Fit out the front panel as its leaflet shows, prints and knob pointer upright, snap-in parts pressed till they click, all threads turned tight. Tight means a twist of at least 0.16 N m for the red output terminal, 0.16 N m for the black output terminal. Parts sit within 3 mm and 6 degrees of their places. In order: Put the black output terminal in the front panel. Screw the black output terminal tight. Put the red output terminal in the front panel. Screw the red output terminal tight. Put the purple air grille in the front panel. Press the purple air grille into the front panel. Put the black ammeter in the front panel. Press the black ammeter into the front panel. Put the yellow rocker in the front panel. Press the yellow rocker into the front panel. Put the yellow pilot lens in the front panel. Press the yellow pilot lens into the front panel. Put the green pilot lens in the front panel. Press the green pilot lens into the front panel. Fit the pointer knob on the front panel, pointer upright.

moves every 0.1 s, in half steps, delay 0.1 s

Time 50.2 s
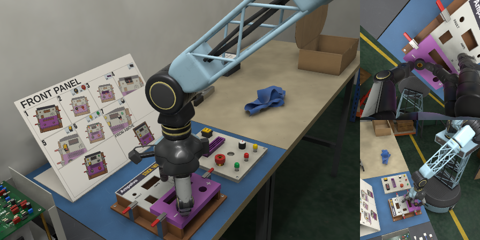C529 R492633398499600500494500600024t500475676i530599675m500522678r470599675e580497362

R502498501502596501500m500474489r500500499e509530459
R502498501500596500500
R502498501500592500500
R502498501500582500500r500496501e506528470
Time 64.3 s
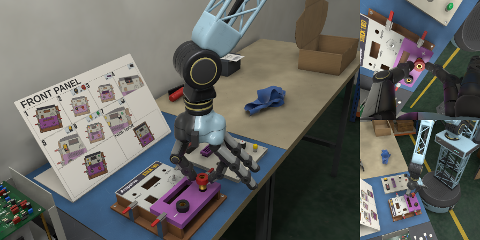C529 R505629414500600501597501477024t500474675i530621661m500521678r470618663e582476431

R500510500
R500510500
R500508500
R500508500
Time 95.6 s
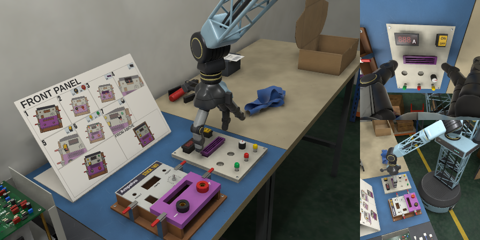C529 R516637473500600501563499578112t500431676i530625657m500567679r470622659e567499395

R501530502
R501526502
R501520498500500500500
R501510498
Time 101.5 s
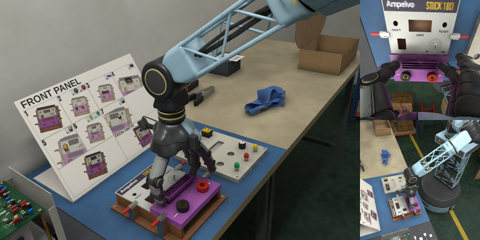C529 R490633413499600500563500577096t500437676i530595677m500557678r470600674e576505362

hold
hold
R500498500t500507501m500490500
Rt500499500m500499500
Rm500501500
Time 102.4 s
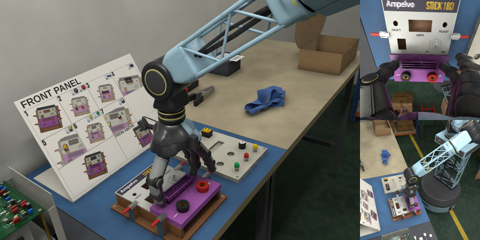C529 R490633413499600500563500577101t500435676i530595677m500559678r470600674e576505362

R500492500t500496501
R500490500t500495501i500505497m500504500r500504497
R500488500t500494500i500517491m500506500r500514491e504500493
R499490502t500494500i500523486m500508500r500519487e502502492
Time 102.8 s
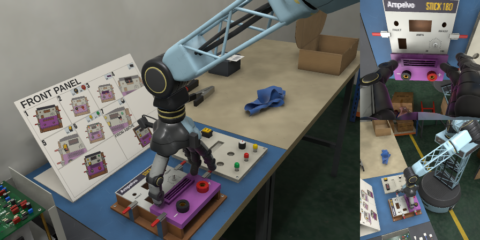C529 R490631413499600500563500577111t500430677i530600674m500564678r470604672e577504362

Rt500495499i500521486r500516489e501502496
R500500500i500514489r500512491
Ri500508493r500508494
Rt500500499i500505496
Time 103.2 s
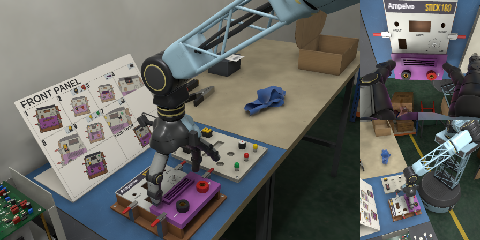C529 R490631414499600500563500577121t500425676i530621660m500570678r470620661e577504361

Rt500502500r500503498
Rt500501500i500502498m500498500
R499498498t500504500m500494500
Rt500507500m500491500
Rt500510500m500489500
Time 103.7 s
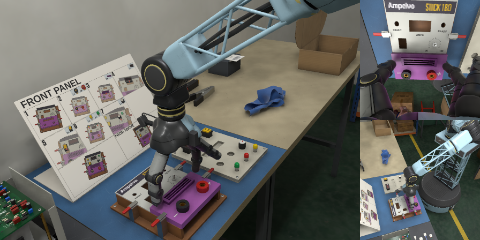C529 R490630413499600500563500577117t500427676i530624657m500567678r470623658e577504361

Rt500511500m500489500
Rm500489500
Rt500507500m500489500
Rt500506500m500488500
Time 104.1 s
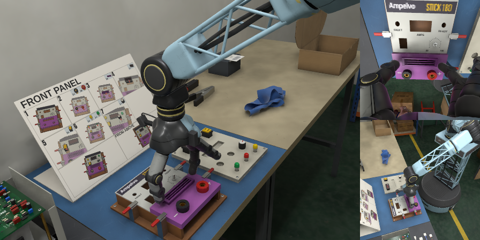C529 R490630413499600500563500577093t500437676i530625657m500554678r470623658e577504361

Rt500508500m500488500
Rt500509500m500495500
Rt500509500m500495500
Rt500509500
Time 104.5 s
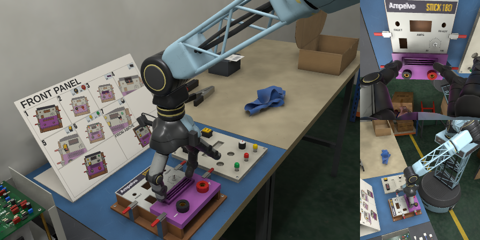C529 R490630413499600500563500577075t500445676i530625657m500543678r470623658e577504361

Rt500510500
Rt500502500i500499501m500496499
Rt500505499i500496504m500490498r500499501
Rt500502500i500500501m500500499r500502498
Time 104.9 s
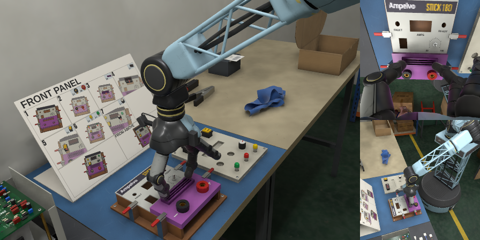C529 R490630413499600500563500577064t500453676i530625657m500541678r470623658e577504361

Rt500501500m500501500
Rt500503500m500505501r500502498
R500504500i500501499r500502498
R500512500r500503497
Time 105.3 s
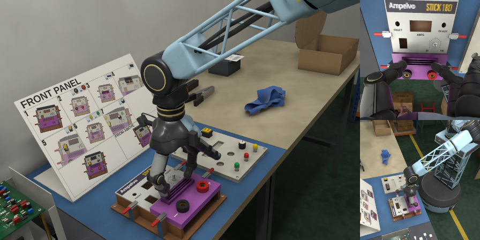C529 R490630413499600500563500577061t500455676i530623658m500539677r470623659e577504361

R500518500
R499518502i500502498
R501520502
R499524502
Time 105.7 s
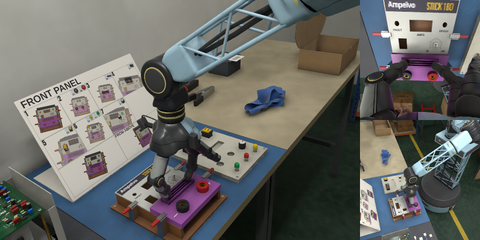C529 R490632413499600500563500577060t500456675i530623659m500540677r470622659e576505361

R500526500
Rt500503500i500501498m500497501r500502498
Rt500506500i500499501m500490500r500499501
Rt500511499i500495504m500484498r500495504
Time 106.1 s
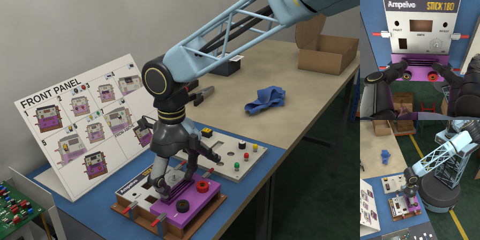C529 R490632413499600500563501577061t500457675i530622659m500541677r470622659e576505362

Rt500512498i500493506m500482497r500492506
R499522502i500493506r500492506
R503512505t500506500i500498502m500496500r500498502
R506498508t500497501i500505495m500512503r500506495
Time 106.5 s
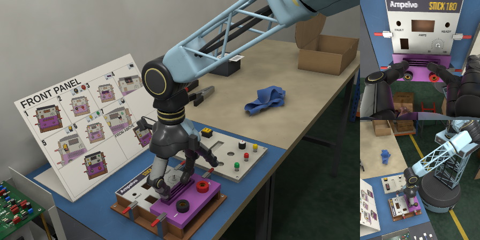C529 R489633412498600499563503578040t500461674i530615665m500524674r470614665e576504362

R505484512t500492502i500509492m500520504r500510492
R506472518t500491501i500508493m500518502r500509492
R507468543t500493501i500507494m500511501
R510478573
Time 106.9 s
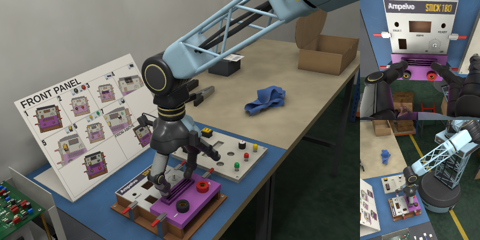C529 R490630414499600500563501577062t500455676i530621660m500541678r470623658e577503363

R513490599t500499500r500503497e480494544
R515498609r500505496
R516498612
R515498616r500503497
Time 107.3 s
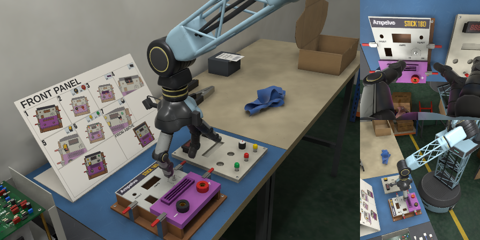C529 R492627431499600500563500577069t500452676i530625657m500545678r470622660e574501371

R515500616500498500500e475502564
R516502614
R516504614
R516506612
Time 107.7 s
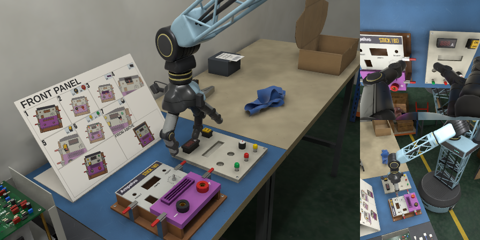C529 R496627457500600500563500578069t500452676i530625657m500545678r470625657e568501388

R514522597
R510536573502500501500e476530543
R506540541
R502532517
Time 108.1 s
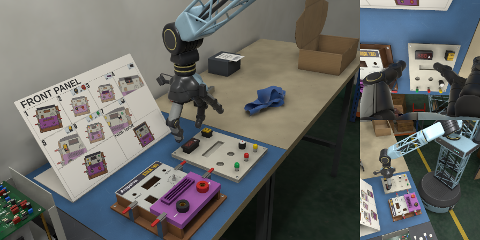C529 R499631474500600500563500578069t500452676i530625657m500545678r470625657e564504398

R501518502
hold
hold
hold
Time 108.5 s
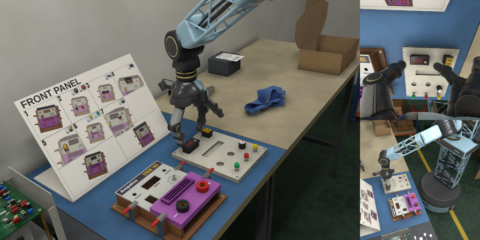C529 R499636476500600501562500578069t500452676i530625657m500545678r470625657e563507399

R500500500
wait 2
R500508500
R500518500
R500528500
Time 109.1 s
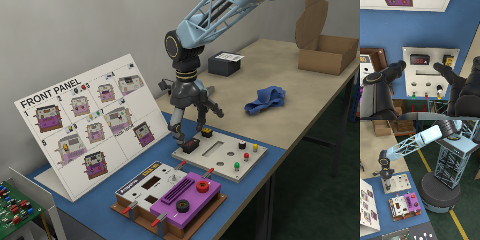C529 R499636476499600501563500578069t500452676i530625657m500545678r470625657e562507399

R500532500
R500528500
R500522500
hold
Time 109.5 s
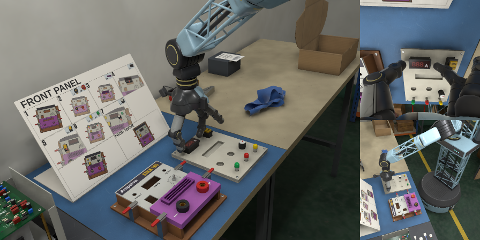C529 R499642476500600501563500578069t500452676i530625657m500545678r470625657e561510400

R500504500
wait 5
Rt500504500m500497500
Rt500505500m500495500
Rt500505500
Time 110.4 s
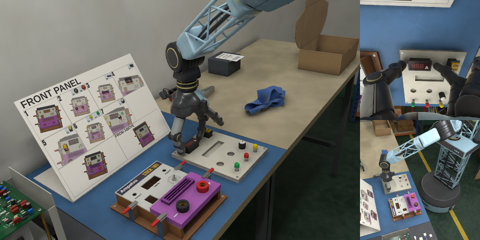C529 R499643476499600501563500578067t500454676i530625657m500544678r470625657e561511400

Rt500505500m500495500
Rt500505500m500495500
Rt500505500m500495500
Rt500501500m500499500
Rt500504499i500498502m500492498r500497502
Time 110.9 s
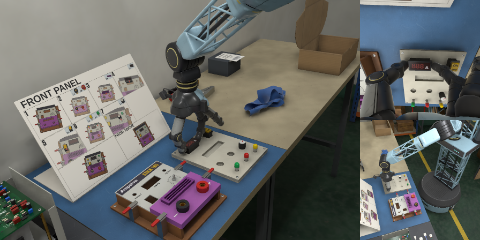C529 R499643476499600501563500578057t500459676i530625657m500539678r470625657e561511400

Rt500509498i500493506m500485497r500493506
Rt500512497m500481495r500493506
R500494500i500492506m500482496r500492506
R500482500t500513498i500492506m500481496r500492506
R501466498i500492506r500492506
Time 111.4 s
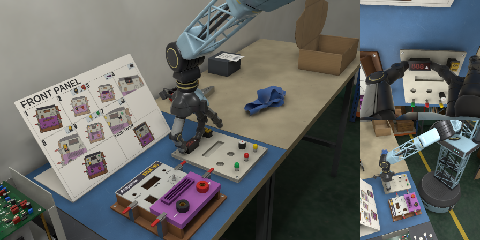C529 R499643476500600501563500578054t500460676i530618662m500538678r470618663e561511400

R499452496t500512498i500492505r500492505e511478488
R489446479i500492505r500492505
R471446451i500492505r500492505
R458458423i500492505r500492505
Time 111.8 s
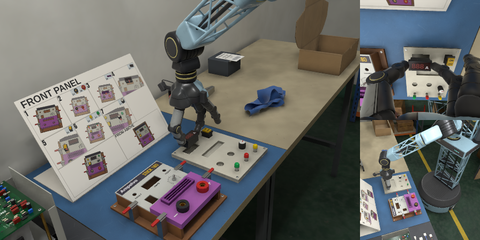C529 R497633473499600501563500578054t500460676i530607670m500538678r470607670e564505396

R450478408i500492505r500492505e507508448
R447494401i500493504r500493504e503520447
R444500398e502522451
R444500398e501524455
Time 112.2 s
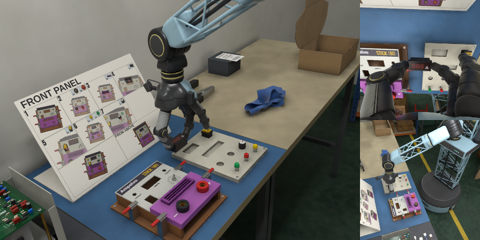C529 R489629457500600501563500578054t500460676i530599675m500538678r470599675e565506388

R446498399e501526457
R448502406e501526463
R454504416e499526471
R465506435e497522479
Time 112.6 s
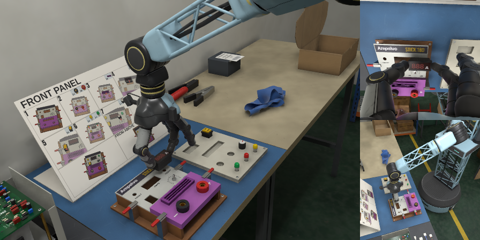C529 R477629437500600501563499578054t500460676i530597676m500538678r470597676e566511379

R478510459
R489508479
R496506493
R499502498
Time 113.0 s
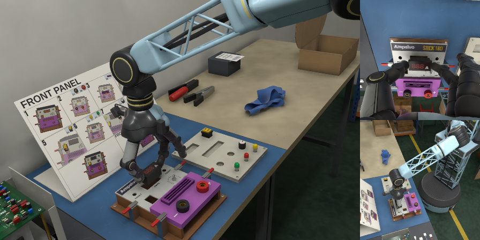C529 R472631427500600501563499578054t500460676i530597676m500538678r470597676e565515375

R498500499
hold
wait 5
R500502500
R500506500
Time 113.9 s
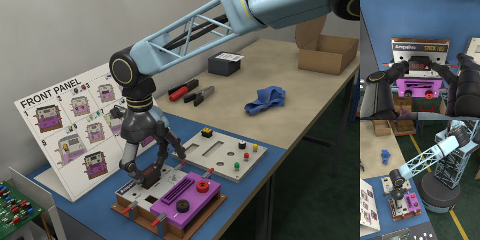C529 R471631427499600501563500578054t500460676i530597676m500538678r470597676e565515376

R500510500498500499500
R500510500
R500510500
R502510501
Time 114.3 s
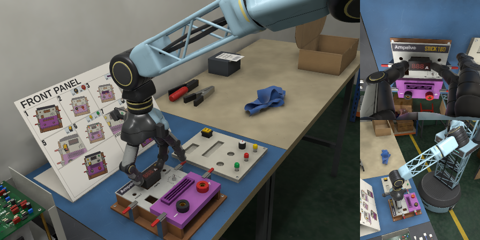C529 R471633427500600500563500578054t500460676i530597676m500538678r470597676e564516376

R502510501
R502510501
R500510500
R500510500
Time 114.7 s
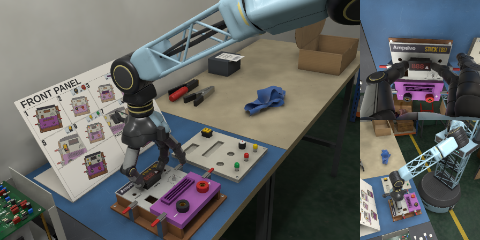C529 R472635427500600500563500578054t500460676i530597676m500538678r470597676e564517376

R499508502
hold
R500500500
hold
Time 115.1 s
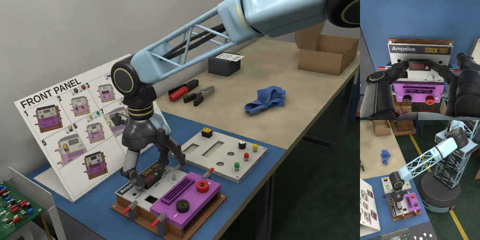C529 R471636427500600500563500578054t500460676i530597676m500538678r470597676e564518376

hold
Rt500506499m500490498
R500498500t500501500m500499500
Rt500499500m500501500
R500498500t500499500
Rt500499500m500501500
R502498501t500499500
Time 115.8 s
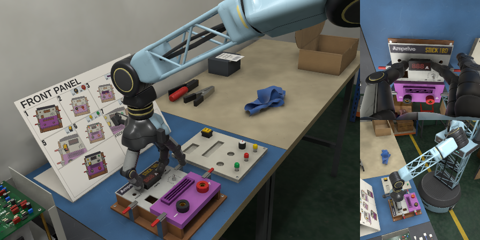C529 R471636427500600500563500578058t500459676i530597676m500540678r470597676e564518376

R502496501t500495500i500502499m500504500r500502499
R500492500t500493500i500514492m500505500r500514492
R500488500t500495500i500520487m500504500r500520487
R500488500t500498500i500520487m500502500r500520487
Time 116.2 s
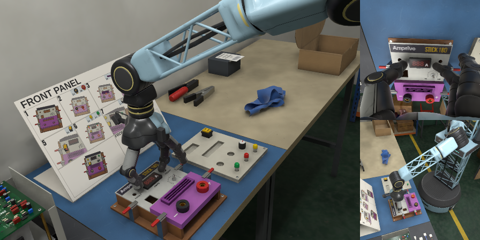C529 R472635427499600500563500578066t500454676i530604672m500544678r470604672e564517376

R500492500i500513490r500514490
Ri500509493r500509492
Ri500506495r500505495
Rr500503497
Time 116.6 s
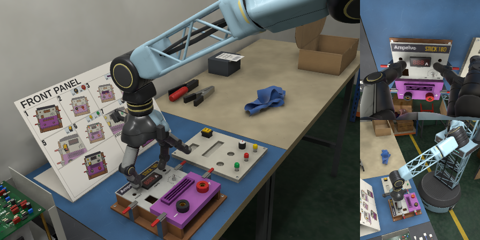C529 R471634427500600500563500578068t500453676i530623659m500545678r470620661e564516376

Rr500505496
Rt500504500m500496500
R501498502t500507500m500493500
Rt500510500m500490500
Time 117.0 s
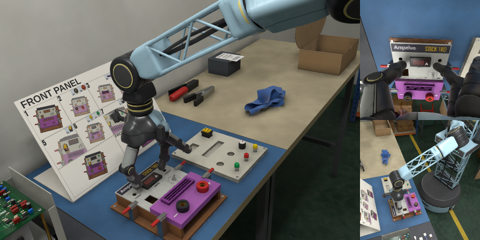C529 R472634427500600500563500578063t500456676i530625657m500542678r470624658e564516376

Rt500512500m500489500
R500498500t500512500m500488500
Rt500512500m500488500
Rt500512500m500488500
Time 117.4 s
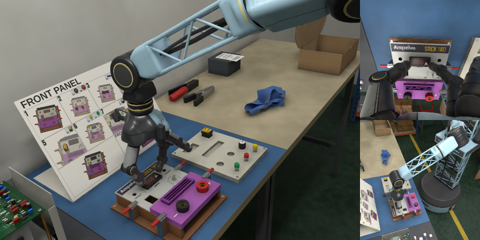C529 R472633427500600500563500578040t500467676i530625657m500530678r470625657e564516376

Rt500502499m500497499r500499500
Rt500506498i500498502m500491497r500497502
Rt500502500i500500499m500498500r500500499
Rt500504501m500497501r500502499
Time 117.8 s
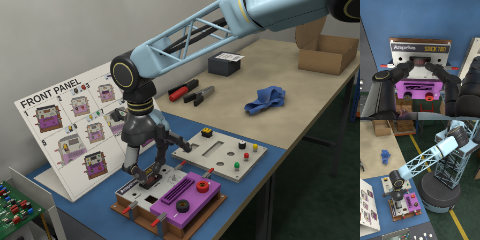C529 R472633427500600500563500578022t500475675i530623658m500520677r470622658e564516376

Rt500503501
Rt500502499i500503498m500497499r500500501
Rt500507497i500501499m500488496r500495504
Rt500501500i500505496m500499500r500499500
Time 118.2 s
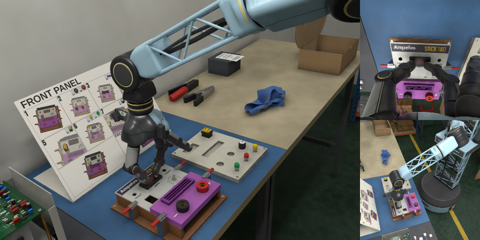C529 R472633427500600500563500578018t500477675i530621660m500519678r470625657e564516376

Rm500502501
R500506500m500506502
R500514500i500501499r500502499
R500520500
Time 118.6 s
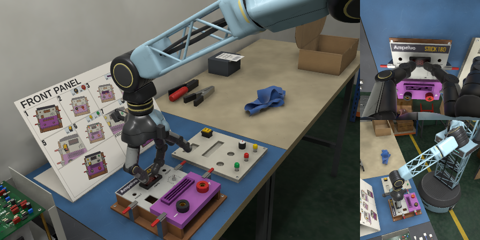C529 R472634427500600500563500578017t500478676i530625657m500519678r470625656e564517377

R500518500
R502522501
R502526501m500501501
R502528501t500502500i500499501m500497500r500499501
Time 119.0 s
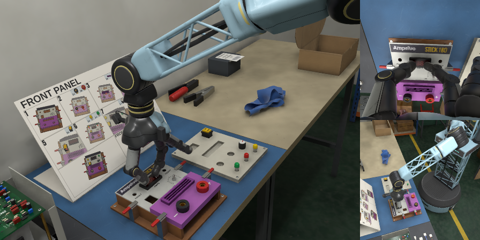C529 R472635427499600500562501578017t500479675i530624657m500519677r470625657e564517377

Rt500506498i500494505m500491497r500496503
Rt500510497i500493506m500485495r500492507
Rt500511497i500493506m500484495r500492507
R505524505503500497500t500508498i500492506r500492506
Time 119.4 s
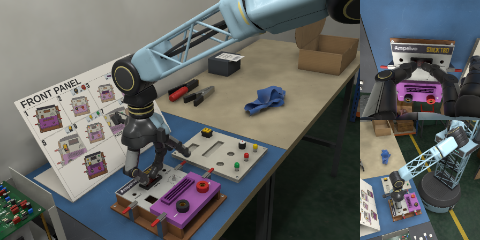C529 R471635426498600499562502578004t500482673i530619661m500510674r470620661e564517377

R506520508t500492503i500506495m500514505r500506495
R506512508t500487504i500508493m500520506r500507494e498516491
R508498508t500481504m500522505r500509492
R505484505t500481504m500517503
